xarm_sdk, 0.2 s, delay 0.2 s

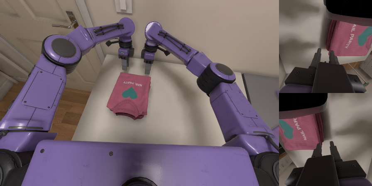R 553 -32 905, -31 6 -95, 93 -17 -32, 30. L 577 102 904, -31 6 -95, -93 17 32, 30. Base. Head 2 63. Camera 114 2 1470, 45 2 -89, 4 -100 0
right.set_servo_cartesian([552.8, -31.6, 904.6, -161.4, -0.1, 79.7])
right.set_gripper_position(275)
left.set_servo_cartesian([577.3, 101.5, 903.8, 161.4, 0.2, -100.5])
left.set_gripper_position(270)
base.move(0.0, 0.0, 0.0)
head.move(2.0, 63.0)

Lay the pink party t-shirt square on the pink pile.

right.set_servo_cartesian([555.5, -32.7, 931.2, -166.5, -0.1, 79.7])
left.set_servo_cartesian([579.8, 100.1, 930.8, 166.4, 0.2, -100.6])
base.move(0.2, 0.0, 0.0)
